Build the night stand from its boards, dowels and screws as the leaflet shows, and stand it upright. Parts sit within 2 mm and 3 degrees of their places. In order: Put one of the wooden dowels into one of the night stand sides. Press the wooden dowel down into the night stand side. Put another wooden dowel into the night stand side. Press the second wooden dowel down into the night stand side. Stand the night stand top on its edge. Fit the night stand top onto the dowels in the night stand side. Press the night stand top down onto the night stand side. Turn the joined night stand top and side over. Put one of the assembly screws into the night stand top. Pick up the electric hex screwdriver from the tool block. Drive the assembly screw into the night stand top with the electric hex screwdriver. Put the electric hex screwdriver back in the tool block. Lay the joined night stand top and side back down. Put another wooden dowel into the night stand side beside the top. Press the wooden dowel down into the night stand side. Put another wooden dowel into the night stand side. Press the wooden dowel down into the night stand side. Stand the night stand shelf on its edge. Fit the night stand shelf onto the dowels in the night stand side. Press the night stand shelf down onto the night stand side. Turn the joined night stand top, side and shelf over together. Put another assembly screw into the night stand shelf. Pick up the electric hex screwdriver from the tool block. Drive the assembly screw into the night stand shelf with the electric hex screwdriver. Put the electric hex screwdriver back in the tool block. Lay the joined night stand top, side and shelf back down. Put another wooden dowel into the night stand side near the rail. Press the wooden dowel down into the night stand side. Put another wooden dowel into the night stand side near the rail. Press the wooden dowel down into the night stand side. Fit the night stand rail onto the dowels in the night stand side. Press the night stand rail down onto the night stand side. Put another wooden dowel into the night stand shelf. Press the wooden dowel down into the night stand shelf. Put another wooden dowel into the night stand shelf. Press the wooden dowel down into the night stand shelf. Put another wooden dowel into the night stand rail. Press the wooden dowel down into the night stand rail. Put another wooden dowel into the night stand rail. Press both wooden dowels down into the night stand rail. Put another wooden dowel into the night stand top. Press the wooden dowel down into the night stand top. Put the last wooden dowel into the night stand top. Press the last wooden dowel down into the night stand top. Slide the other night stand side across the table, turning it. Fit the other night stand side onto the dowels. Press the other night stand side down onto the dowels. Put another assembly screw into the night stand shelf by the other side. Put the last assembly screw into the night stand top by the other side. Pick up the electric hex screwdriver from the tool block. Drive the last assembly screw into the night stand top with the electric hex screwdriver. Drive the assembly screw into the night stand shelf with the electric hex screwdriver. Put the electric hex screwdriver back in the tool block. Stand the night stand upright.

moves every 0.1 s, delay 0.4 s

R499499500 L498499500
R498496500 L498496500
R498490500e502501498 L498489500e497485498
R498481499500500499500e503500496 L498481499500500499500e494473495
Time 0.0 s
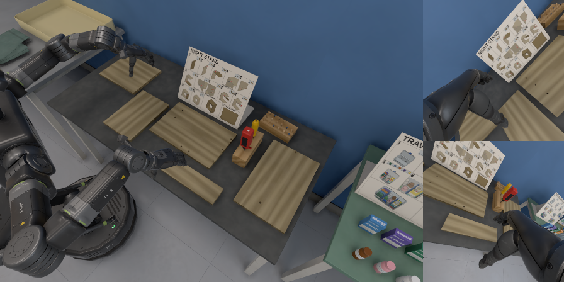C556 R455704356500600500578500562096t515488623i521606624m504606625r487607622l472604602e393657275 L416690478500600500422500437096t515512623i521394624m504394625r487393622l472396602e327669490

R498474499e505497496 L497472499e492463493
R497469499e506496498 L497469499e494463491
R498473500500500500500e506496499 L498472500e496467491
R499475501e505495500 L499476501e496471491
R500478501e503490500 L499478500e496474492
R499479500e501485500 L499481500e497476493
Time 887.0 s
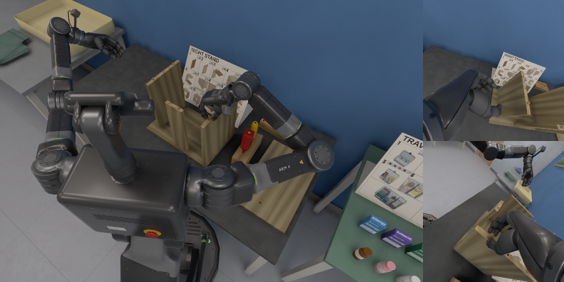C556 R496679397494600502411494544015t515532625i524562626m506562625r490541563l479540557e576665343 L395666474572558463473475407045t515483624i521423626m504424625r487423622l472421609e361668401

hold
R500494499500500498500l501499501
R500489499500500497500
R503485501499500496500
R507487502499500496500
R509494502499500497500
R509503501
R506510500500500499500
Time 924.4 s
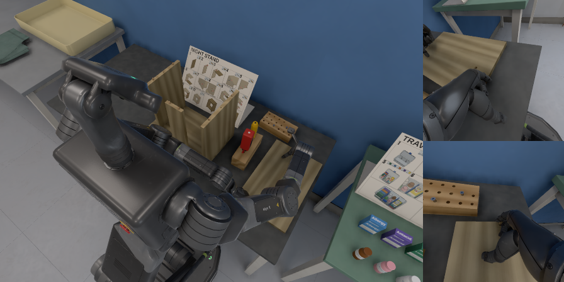C556 R596759404468592523586518548053t515503624i514599624m506543574r490540566l479539560e550689316 L526759330486592464404479483063t515506624i513398624m506457574r490460566l479461560e442702387

R497500494i502471498
R499501486i501472498 L499500509502495500500i495482493
R501502475498500501500i501472498 L496500512502492500500i495482493
R504504461497500501500 L492500515503488500500i495482493
R505505450496499501500i501470498 L489500518504486500500i494479492
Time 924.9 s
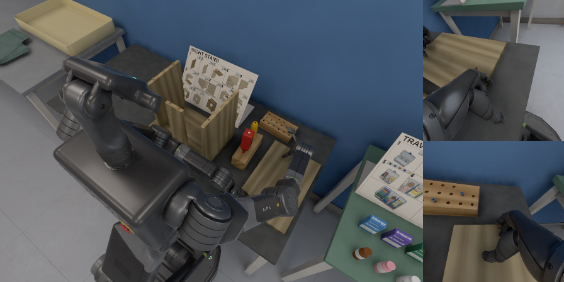C556 R596759404468592523586518548048t515504624i514591625m506543574r490540566l479539560e550689317 L525759330486592464404479484061t515506624i514403626m506457574r490460566l479461560e442702387

R504506443497498502500i501466498 L482500517504485500500i492476491
R501506441497497502500i501462498 L476499515502484500500i492472490
R496505441497497502500i501458498 L473499514502483499500i491467488
R492505444497497502500i502457498 L473499513501484499500i493465487e472509502
R488505454498497502500 L479499513501487499500i494463486
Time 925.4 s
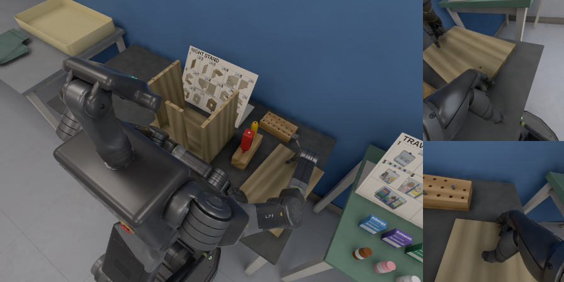C556 R599759393468592522585518548051t515504624i515598624m506543574r490540566l479539560e553690306 L522759331489592464406479475057t515506624i517412628m506457574r490460566l479461560e438705387

R487506466498497503500 L487499512501490500500i496461484
R487506480 L496499509i498460483
L502499508i499460483
Ri506458498 Li501461484
hold
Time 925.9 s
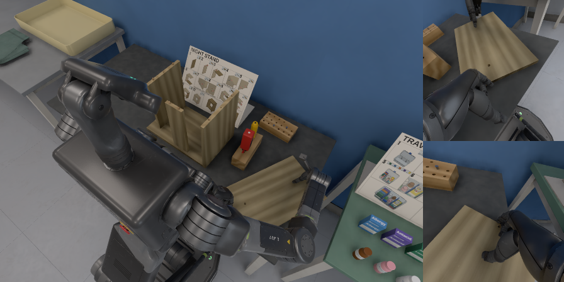C556 R602759369468593519584518552052t515504624i512599623m506543574r490540566l479539560e556690283 L508759333497593463413479455056t515506624i512413628m506457574r490460566l479461560e424710388

Li503462484
Ri506458498
Li504462485
Li505463485
Ri506458498 Li506463485
Li506462485
Li506462485
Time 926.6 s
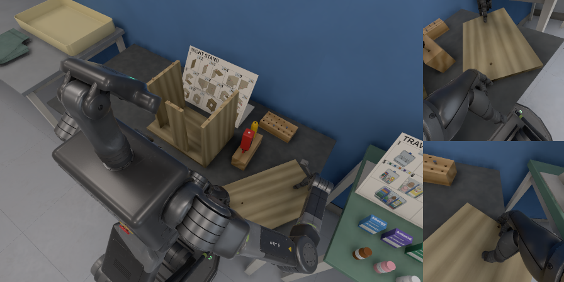C556 R602759364468593519583519552052t515504624i512599623m506543574r490540566l479539560e556689278 L505759334498593463415478451058t515506624i512409627m506457574r490460566l479461560e421711388

R487505500
Li507461484
hold
R487505497 L506498506i507460484
R486505490499497503500 L503498506500498498500
R485504482499496503500 L499498507500496498500
R483504473 L494498509501494498500
R480503468499496502500 L492497511501493498500i504463484
R478503464499495502500e500487464 L491497513501492498500i503463484
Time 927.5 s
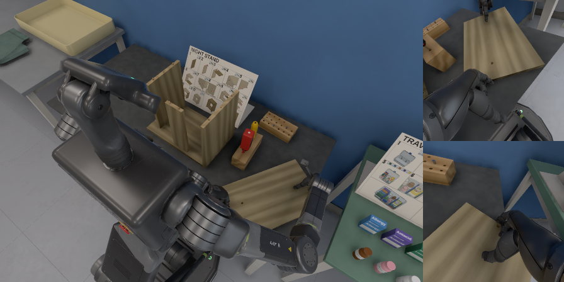C556 R602759363467593519584519552052t515504624i515600624m506543574r490540566l479539560e556689278 L505759335498593463416478451058t515506624i516409627m506457574r490460566l479461560e421711388

R477503463499494503500 L492497514500491498500
R476504462499494503500 L493497514500491498500
R474504462 L494497514500491498500i506466486e491500503
R473504462499494503500 L496497514500492498500i508469488e492499503
R472503463 L498497515500493498500i510473490
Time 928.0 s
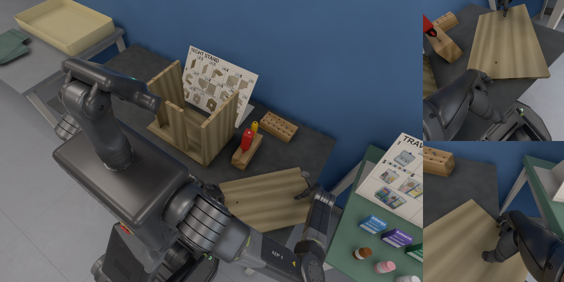C556 R599759350468593518582518554052t515504624i513600623m506543574r490540566l479539560e556686266 L499759337502593463421479442059t515506624i515406625m506457574r490460566l479461560e415712388

R471503465500494503500i508459498 L500496514499493497500i512478492
R469503466500494503500 L501496514499494497500i513483494
R468503468500493503500i508463498 L502496512499495497500i514487496
R468502469500493504500i508465498 L504495512499495497500i515491498
R467502471i508468497 L505495513499495496500i516495500
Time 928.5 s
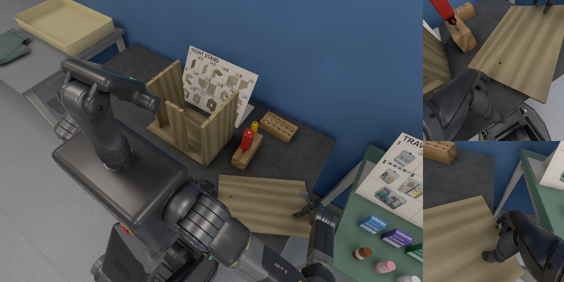C556 R594759331467593515580519557050t515504624i511596624m506543574r490540566l479539560e555676250 L493759343508593465433479429066t515506624i510393622m506457574r490460566l479461560e407713388

R466501473500494503500i508472497 L506495512499496496500i517500502
R464500476501494502500i507477497 L506495512499497496500i517504503
R465499478501494502500i507481497 L507495511499497496500i518507505
R466498481501495502500i506485498 L507495511499497496500i518510506
R467497485i505490499 L507495509499498497500i518513506e503498505
